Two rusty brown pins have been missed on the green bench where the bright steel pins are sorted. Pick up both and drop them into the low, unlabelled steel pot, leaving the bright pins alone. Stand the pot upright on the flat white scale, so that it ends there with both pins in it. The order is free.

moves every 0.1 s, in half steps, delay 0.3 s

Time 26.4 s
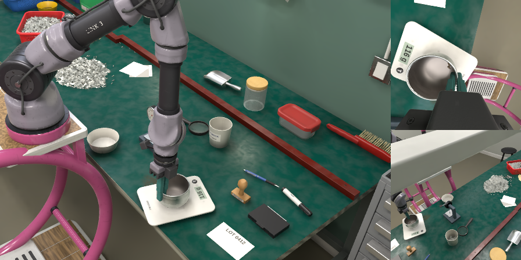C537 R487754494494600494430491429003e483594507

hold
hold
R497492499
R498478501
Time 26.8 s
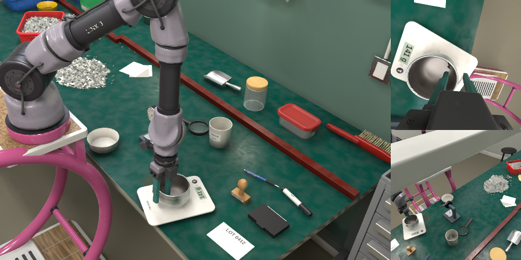C537 R487754494494600494430491429035e483594507

R499460503
R500440504
R502426504
R502424504
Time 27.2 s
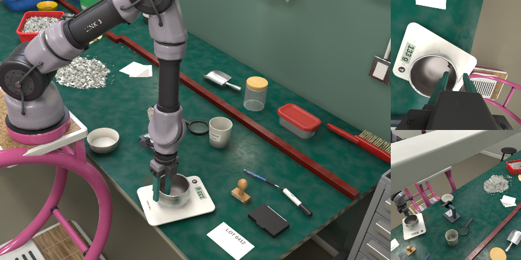C537 R487750494494600494430492429035e480590509

R502432504
R502450504
R499468503
R498484501
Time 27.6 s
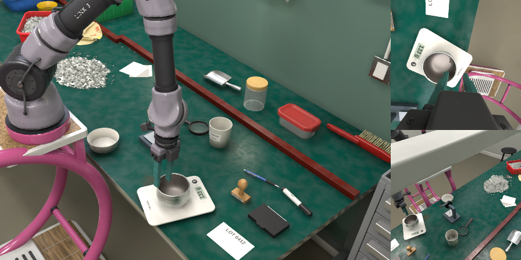C537 R488735495494600494430492429035e469578515

hold
hold
hold
hold
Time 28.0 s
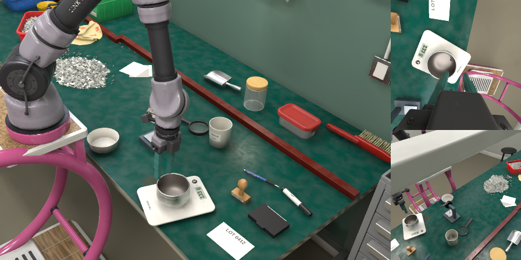C537 R489731495494600494430492429035e465575516

hold
hold
hold
hold
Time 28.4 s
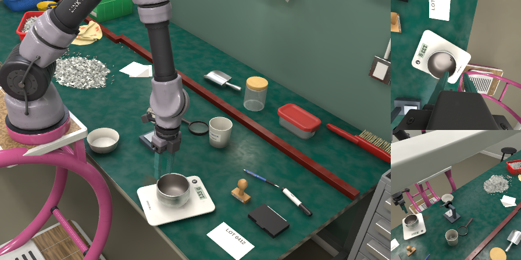C537 R489731495494600494430492429035e466575517

hold
hold
hold
hold
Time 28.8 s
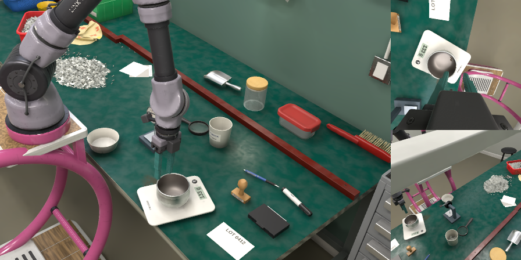C537 R489731495494600494430492429035e466575517

done
